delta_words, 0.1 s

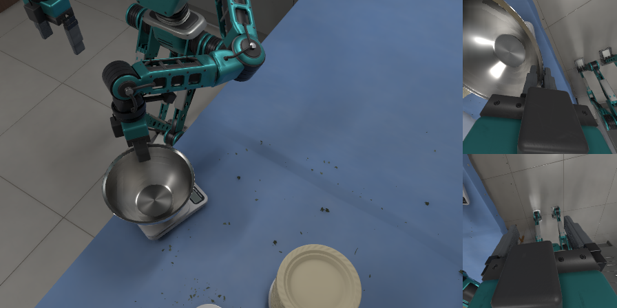R -395 641 772, 0 100 0, -85 0 52, 94. L -199 778 542, 4 99 -13, -32 14 94, 15. Camera 1657, 1 82 57, 100 -1 0

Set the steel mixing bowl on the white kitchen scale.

R right 0 L up 1 tipaway 0 close 15
